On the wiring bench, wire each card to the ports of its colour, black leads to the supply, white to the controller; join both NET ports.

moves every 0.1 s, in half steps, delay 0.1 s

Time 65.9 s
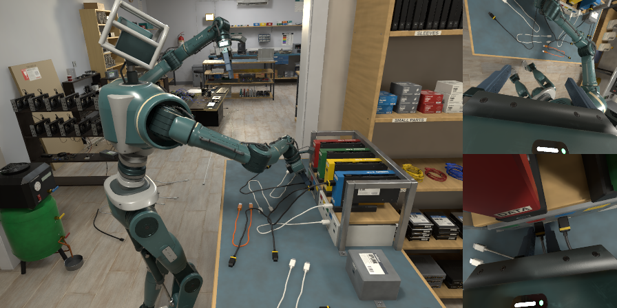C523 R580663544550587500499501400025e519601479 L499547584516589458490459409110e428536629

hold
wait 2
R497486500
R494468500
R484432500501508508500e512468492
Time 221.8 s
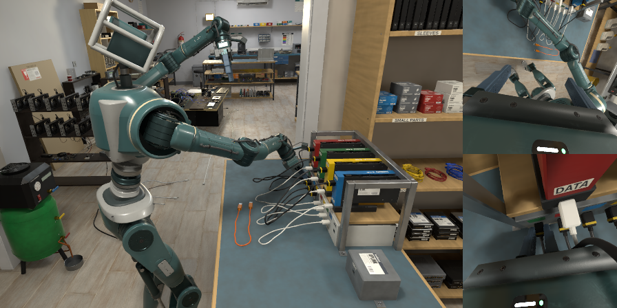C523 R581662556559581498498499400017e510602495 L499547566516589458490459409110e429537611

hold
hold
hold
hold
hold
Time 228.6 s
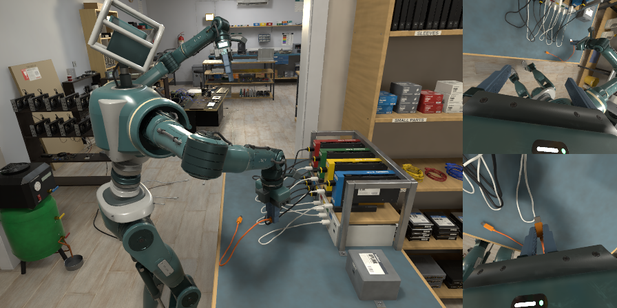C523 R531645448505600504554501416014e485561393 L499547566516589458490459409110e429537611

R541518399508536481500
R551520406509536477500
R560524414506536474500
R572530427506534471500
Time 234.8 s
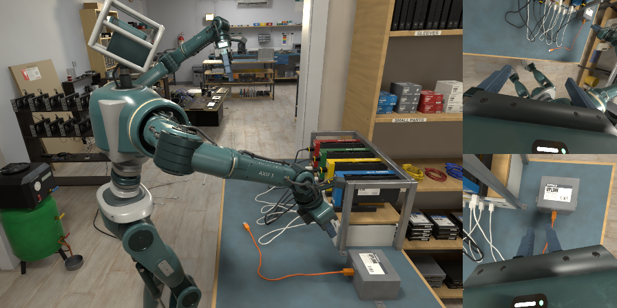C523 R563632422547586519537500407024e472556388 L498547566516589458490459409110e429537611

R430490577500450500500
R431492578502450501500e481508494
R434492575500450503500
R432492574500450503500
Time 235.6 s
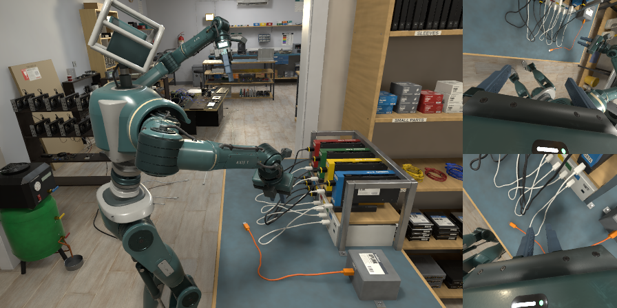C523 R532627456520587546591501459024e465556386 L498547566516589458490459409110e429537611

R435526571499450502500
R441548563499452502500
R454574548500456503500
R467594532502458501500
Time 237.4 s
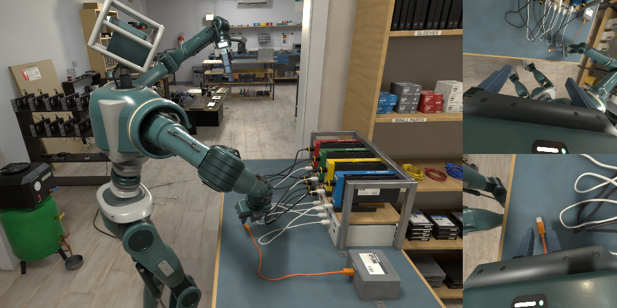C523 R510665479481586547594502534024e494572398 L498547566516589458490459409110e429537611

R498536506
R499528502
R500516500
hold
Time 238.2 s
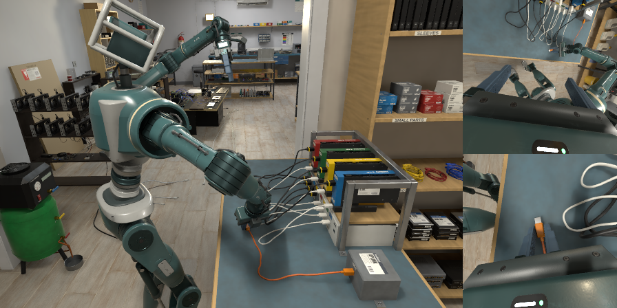C523 R509672480482587547594501534015e497575401 L498547566516589458490459409110e429537611

hold
hold
hold
R501486498
R504468495500504500500
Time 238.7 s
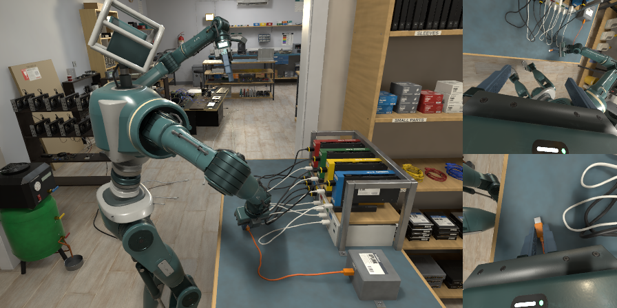C523 R509671480482587547594501534014e497575401 L499547566516589458490459409110e429537611

R506446490500524500500
R510430485500544500500
R517430477502552501500e440456459
R522440468502556501500
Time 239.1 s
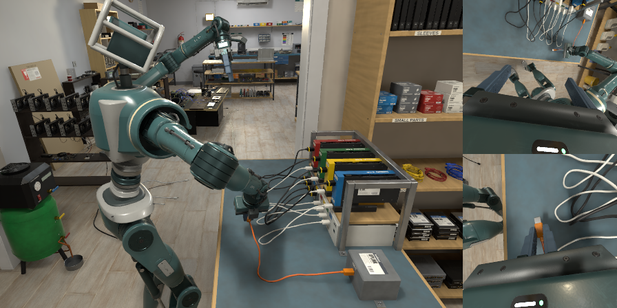C523 R511660478491587549599501516014e490568396 L499547566516589458490459409110e429537611

R525456461500558500500
R529468456500560500500
R533478455502560501500
R537488453500560500500
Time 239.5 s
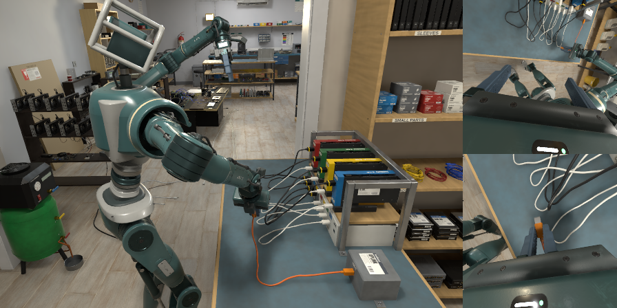C523 R517649468516587547594501467014e477560390 L498547566516589458490459409110e429537611

R540494456500560500500
R543496458501560498500e478514492
R548500462500560500500e490526494
R554504467500560500500
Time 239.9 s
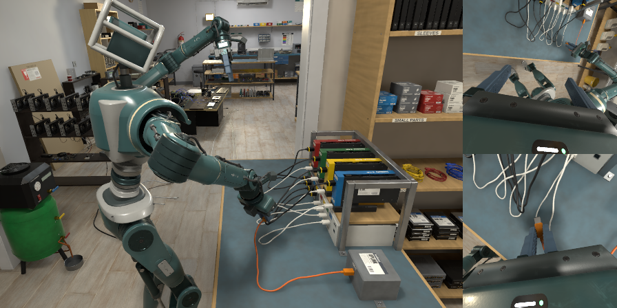C523 R527648459535587535570500429014e471559388 L498547566516589458490459409110e429537611

R559510474500560500500
R561512478500560500500
R564516483500558500500
R567522492500558500500
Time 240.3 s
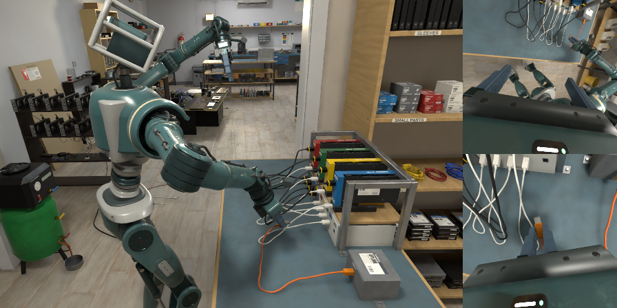C523 R538650454546587518537500407014e476566389 L499547566516589458490459409110e429537611

R573532504500550500500
R578538519500538500500
R569540533500522500500
R557538541
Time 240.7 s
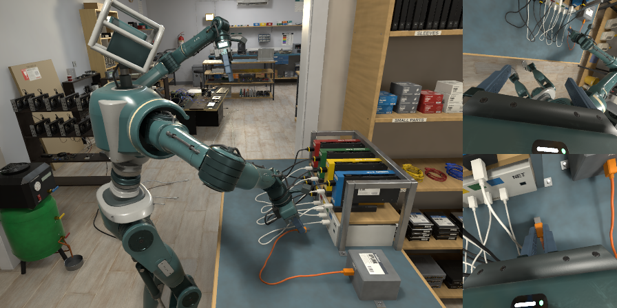C523 R556658455550587499499499400014e494571398 L499547566516589458490459409110e429537611

R552526534
R550514521
R541506511e523502525
R530504505e514494514
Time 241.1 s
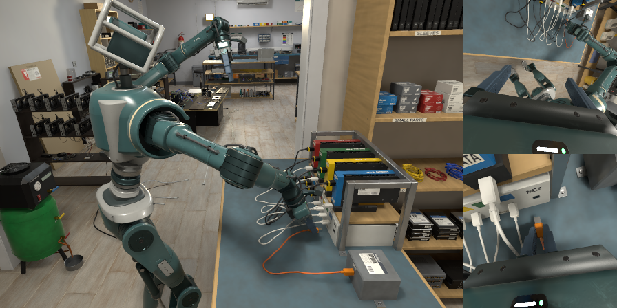C523 R568663461550587498497499400014e505576409 L499547566516589458490459409110e429537611

R519500503
R509500502
R504500501
hold
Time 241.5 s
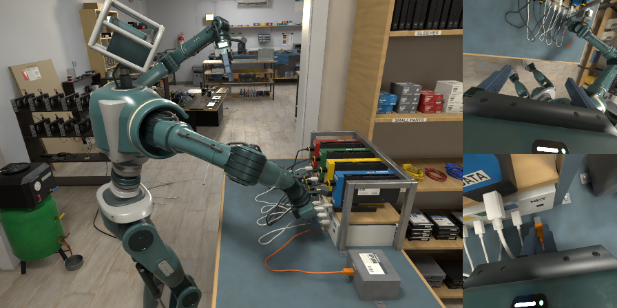C523 R572664462550587498497499400014e507575411 L498547566516589458490459409110e429537611

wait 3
R501498498
R505498497
R508498494
R508498494
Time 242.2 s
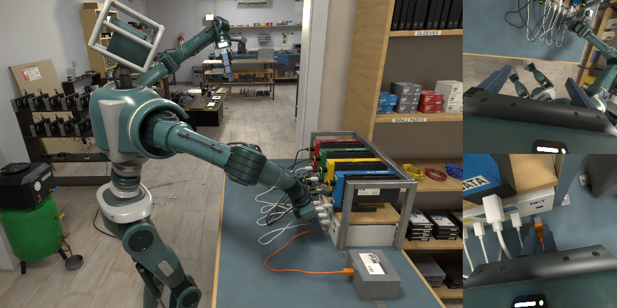C523 R572663462550587498497499400014e507575411 L498547566516589458490459409110e429537611

R508498494
R507498495503502500500
R507498495
R508498494
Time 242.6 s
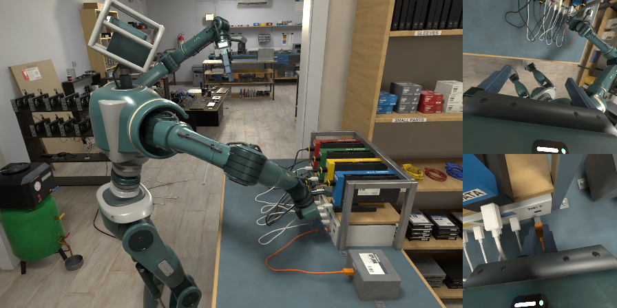C523 R574663460550587499497500400014e507575411 L498547566516589458490459409110e429537611

R508498494
R510498498
R510500501
R510500501
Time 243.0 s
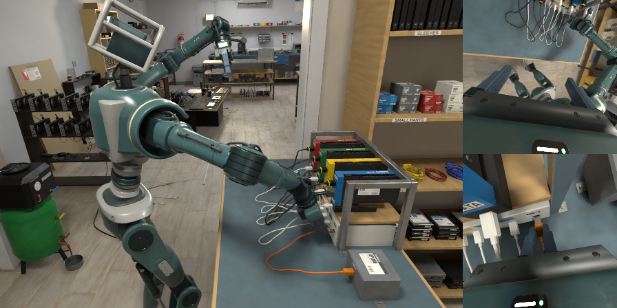C523 R576663459550587499497501400014e507575411 L498547566516589458490459409110e429537611

R510500501
R510500501
R511498499
R514498499
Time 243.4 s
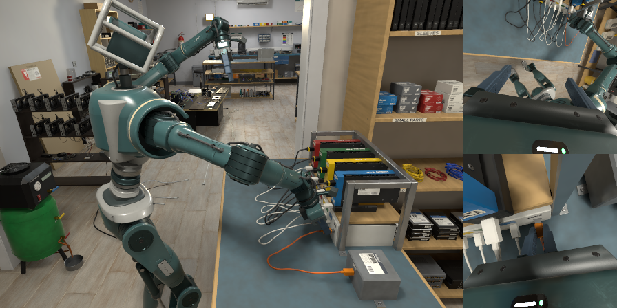C523 R577663459549587499497500400014e508575412 L498547566516589458490459409110e429537611

R518500500
R518500500
R521500500500500497500
R524500499
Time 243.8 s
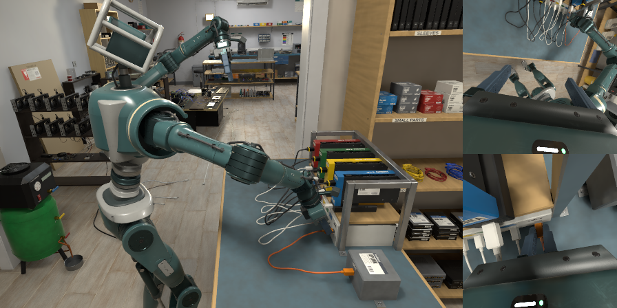C523 R579663459549587499497500400014e508576413 L498547566516589458490459409110e429537611

R524500499
hold
R517500499
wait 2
R508500499
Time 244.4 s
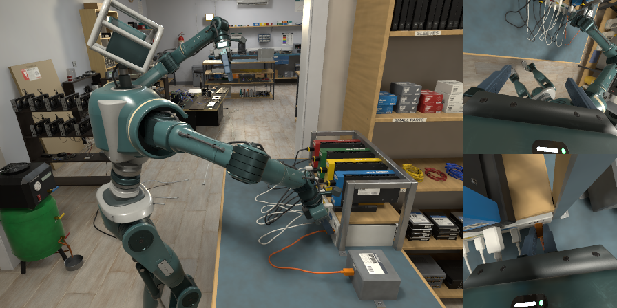C523 R580663459549587498497500400014e509576414 L498547566516589458490459409110e429537611

R500500500
R497500500
hold
hold
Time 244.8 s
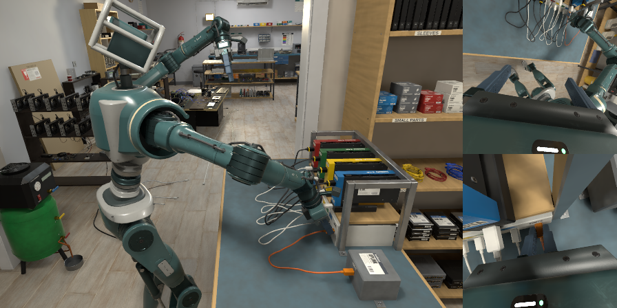C523 R580663459550587499497500400014e509576413 L499547566516589458490459409110e429537611

R497498500500500500510
hold
hold
hold
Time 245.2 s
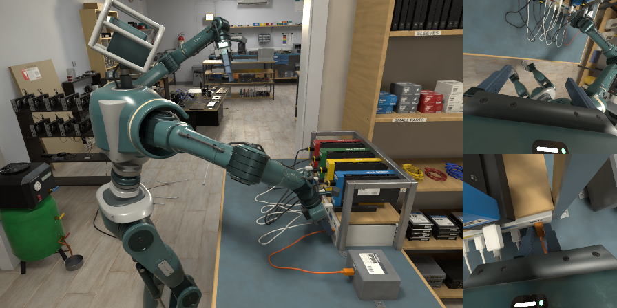C523 R579663459550587499497500400023e508576413 L499547566516589458490459409110e429537611

hold
hold
R493498499
R479492500
R443478502
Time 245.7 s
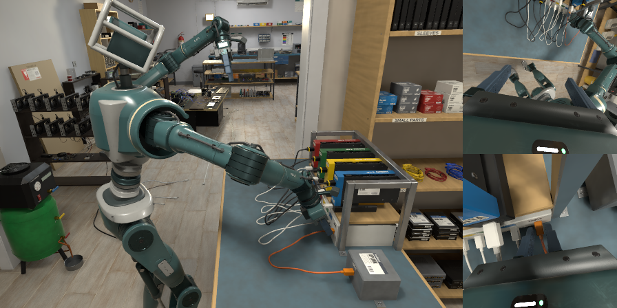C523 R578662459550587499497500400024e508576412 L499547566516589458490459409110e429537611

R412460501
R405438501500500503500
R412418501500500506500
R429404503500500513500
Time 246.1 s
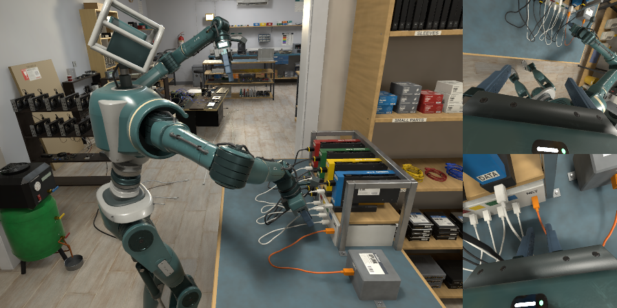C523 R560651460549587499497500400024e499572403 L498547566516589458490459409110e429537611

R442392500500500518500
R448386500500498521500
R450386500500498521500
R453390500499498520500
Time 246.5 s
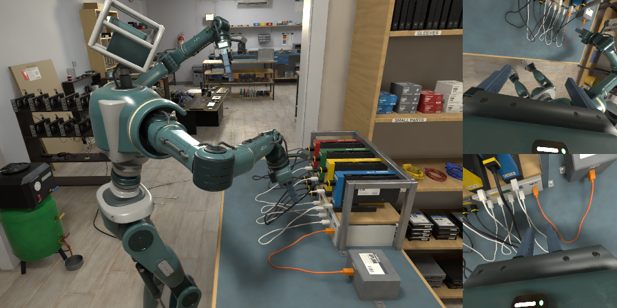C523 R547627460538593499498500400024e490569396 L498547566516589458490459409110e429537611

R457400501500500518500
R467426501500500513500
R480452502499498507500
R490474502500500506500
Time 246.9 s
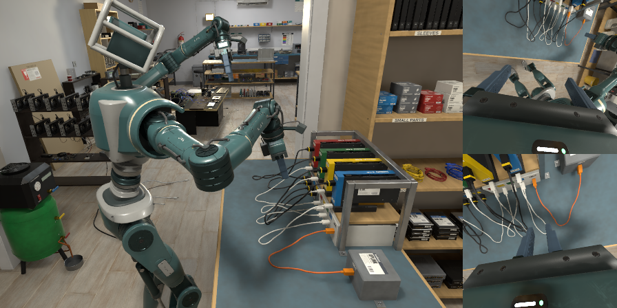C523 R539608460528596499498500400024e489569395 L498547566516589458490459409110e429537611

R496488502
hold
hold
hold
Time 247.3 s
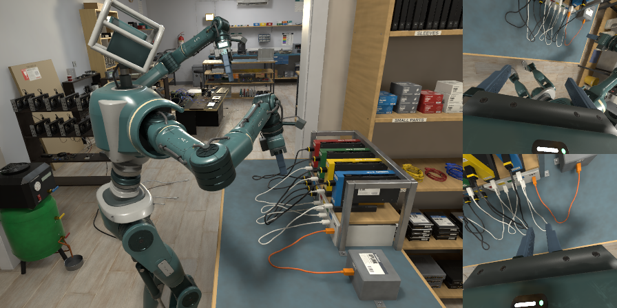C523 R538605460526597499498500400024e489568395 L498547566516589458490459409110e429537611

R500500500
hold
hold
hold
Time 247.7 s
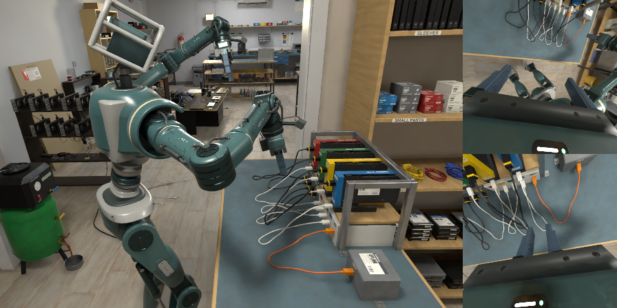C523 R538605460526597499498500400024e489568395 L498547566516589458490459409110e429537611

hold
hold
hold
hold
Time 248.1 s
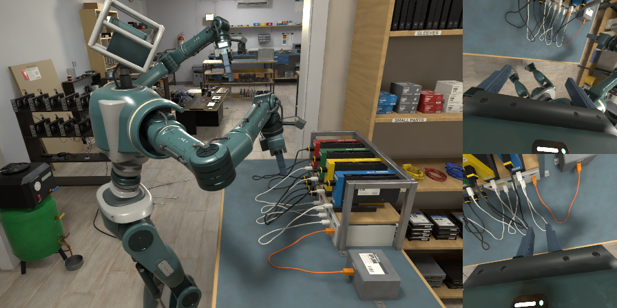C523 R538605460526597499498500400024e489568395 L498547566516589458490459409110e429537611

done
